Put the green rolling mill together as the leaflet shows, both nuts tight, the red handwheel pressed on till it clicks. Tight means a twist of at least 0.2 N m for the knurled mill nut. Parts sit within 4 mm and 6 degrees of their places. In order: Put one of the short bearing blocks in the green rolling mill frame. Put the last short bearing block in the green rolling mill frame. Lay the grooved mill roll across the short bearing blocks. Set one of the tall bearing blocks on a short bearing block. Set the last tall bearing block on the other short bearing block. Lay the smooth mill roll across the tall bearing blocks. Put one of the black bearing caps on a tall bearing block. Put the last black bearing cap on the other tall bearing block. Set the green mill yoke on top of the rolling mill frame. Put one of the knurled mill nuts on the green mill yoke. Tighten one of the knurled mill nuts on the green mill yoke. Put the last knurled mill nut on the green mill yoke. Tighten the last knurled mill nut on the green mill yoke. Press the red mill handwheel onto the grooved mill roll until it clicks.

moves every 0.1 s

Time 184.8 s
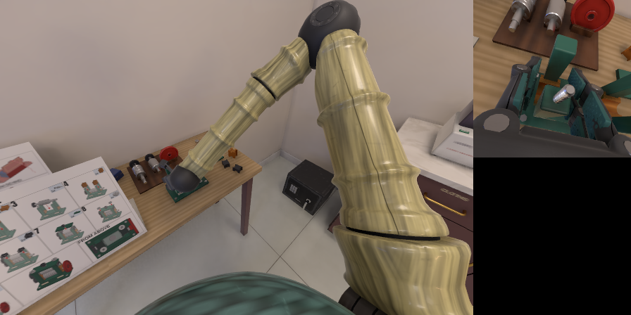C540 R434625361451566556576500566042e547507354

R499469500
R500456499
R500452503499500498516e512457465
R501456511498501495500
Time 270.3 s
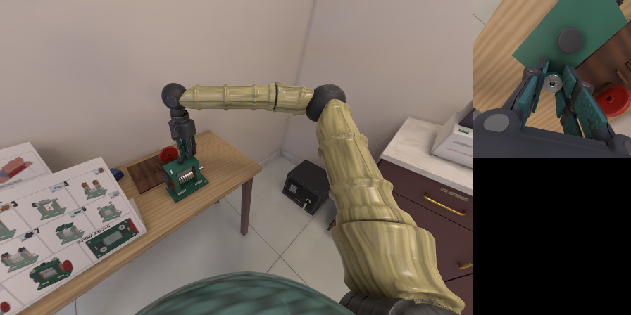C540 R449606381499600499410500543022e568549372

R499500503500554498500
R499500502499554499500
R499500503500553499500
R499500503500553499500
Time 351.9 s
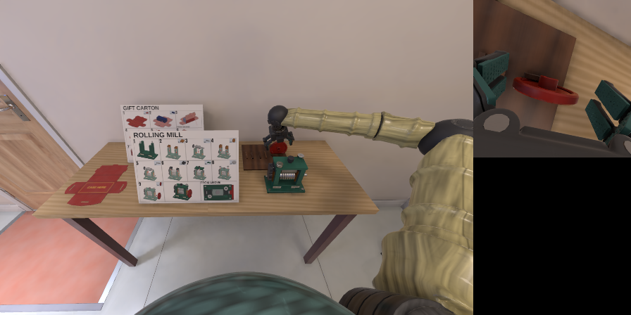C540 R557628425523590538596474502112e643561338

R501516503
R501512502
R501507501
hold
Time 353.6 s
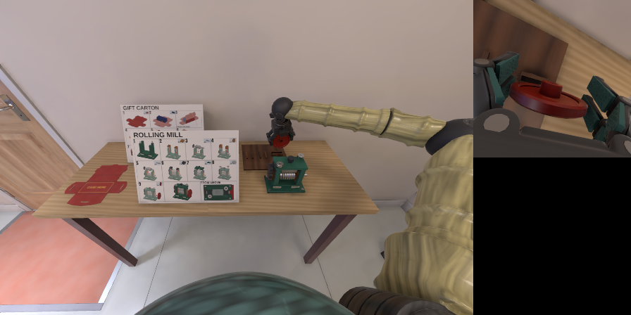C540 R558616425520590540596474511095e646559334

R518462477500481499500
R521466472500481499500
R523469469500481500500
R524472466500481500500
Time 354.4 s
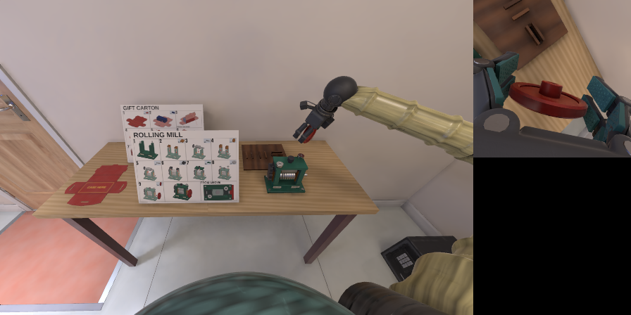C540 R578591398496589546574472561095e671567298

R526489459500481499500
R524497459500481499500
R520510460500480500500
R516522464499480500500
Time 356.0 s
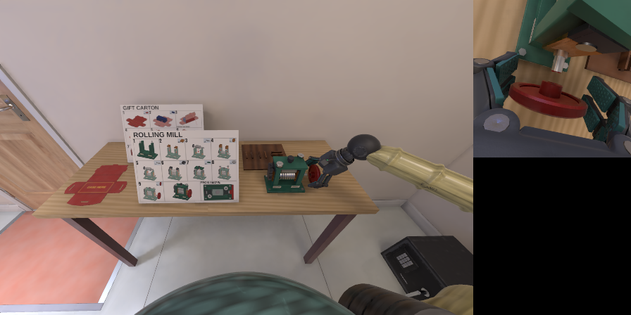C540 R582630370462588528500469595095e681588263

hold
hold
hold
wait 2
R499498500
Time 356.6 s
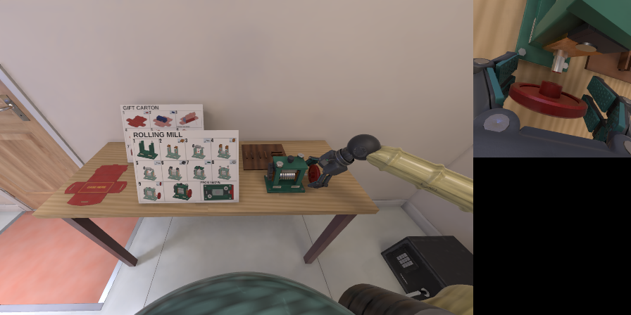C540 R582630370462588528500469595095e681588263

hold
hold
hold
R495500499501499500500
R490500499501498500500
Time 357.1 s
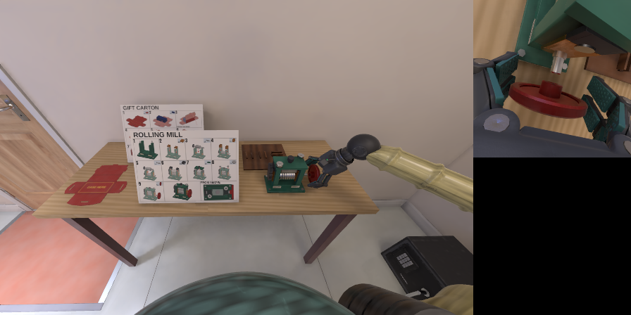C540 R581630370462588529500469595095e681588263

R489500499
R490499499500499500500
R491499499
R492499500
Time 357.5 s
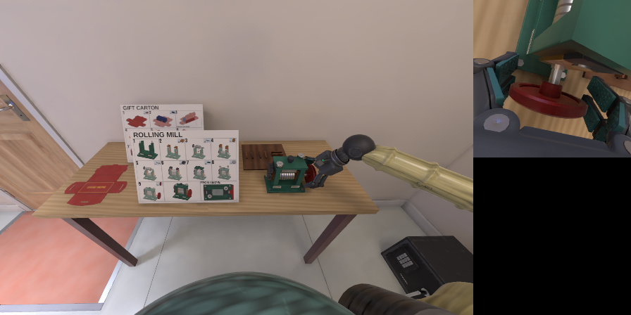C540 R577630370462588528498469595095e681586266

R494499499
hold
hold
hold
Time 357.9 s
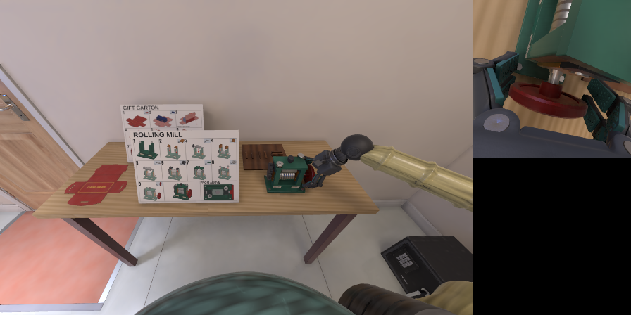C540 R576630370461588528498468595095e681586267

R495499499
R491499499
R490499499
R491499499
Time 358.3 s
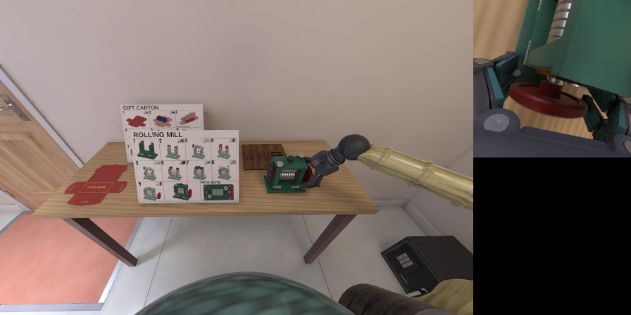C540 R573630370461588528498469595095e680585269

R492499499
R492500498
R492500498
hold
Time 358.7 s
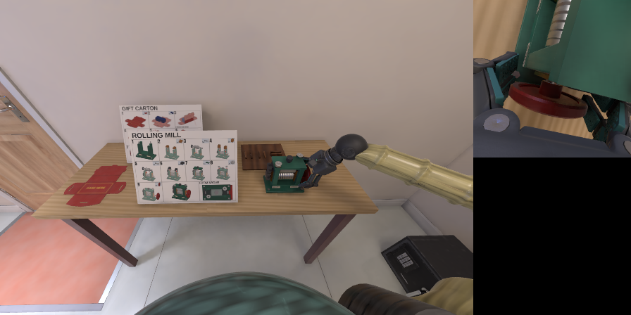C540 R570630370462588528498469595095e678584271

hold
R495499498
R498499498
R500500498
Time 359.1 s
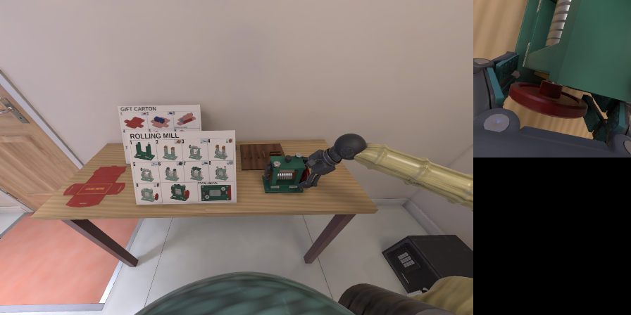C541 R568630369461588528498469595095e675584271

R503500499
R505500499
R507500499
hold
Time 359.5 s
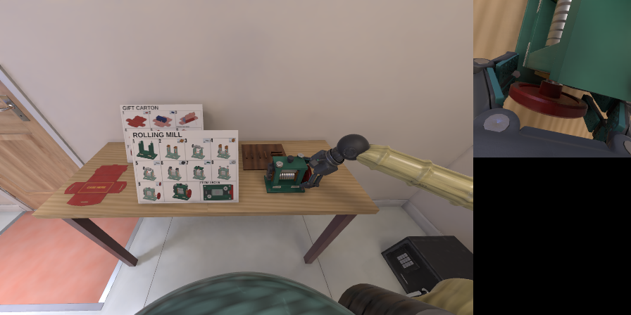C540 R572630370462588528499469595094e679585269

hold
R500500499
R492500499
R492500499
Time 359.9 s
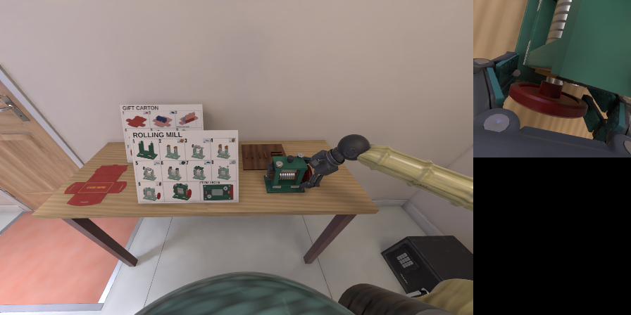C540 R572630370461588528498468595095e679585269

R495500499500499500517
hold
R497500498
R499500499500500499500
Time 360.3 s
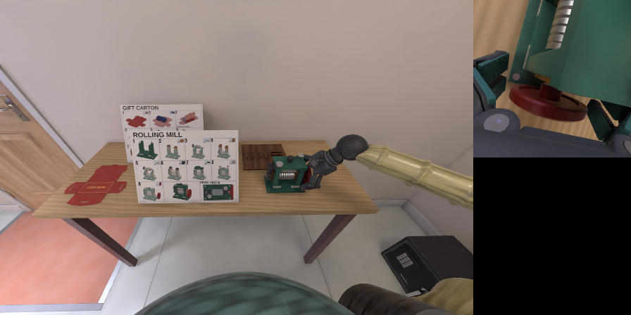C540 R572630370461588528498469595112e680585270

R501499499
R504492498
R507482495
R511471491
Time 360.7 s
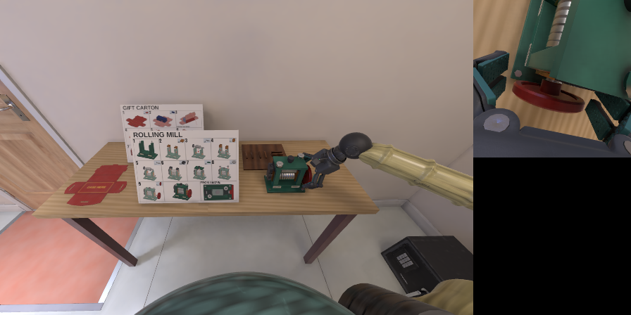C540 R574626369461588528498469595112e680586268

R514463488
R515456488
R513452489e501501493
R510452492
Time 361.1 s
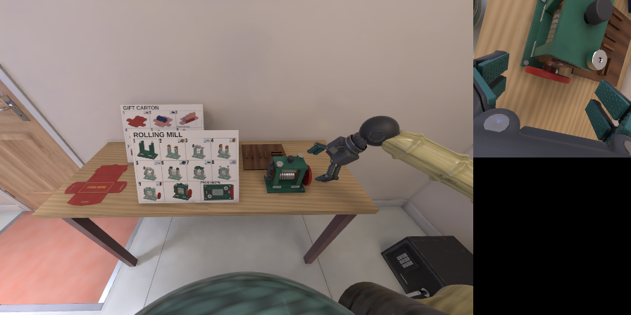C540 R580608364461588529498468595112e681588263

R508456494
R505466496
R503477497
R501488499
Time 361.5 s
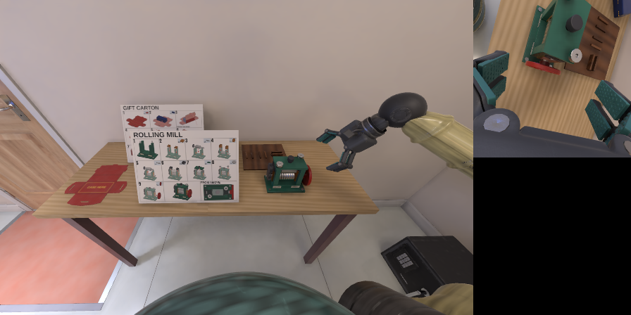C540 R583594362462588528498468595112e681587264

hold
hold
hold
hold
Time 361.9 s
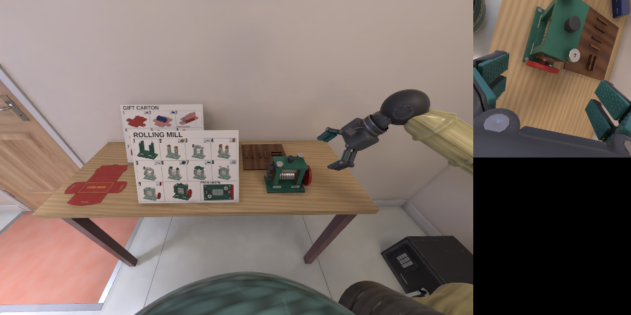C540 R583593362462588528498469595112e681587265

hold
hold
hold
hold
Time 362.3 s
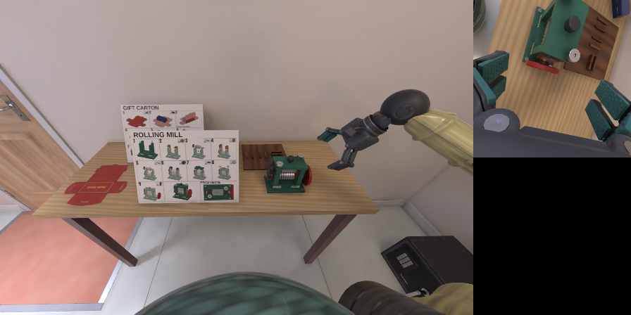C540 R583593362462588528498469595112e681587265

done
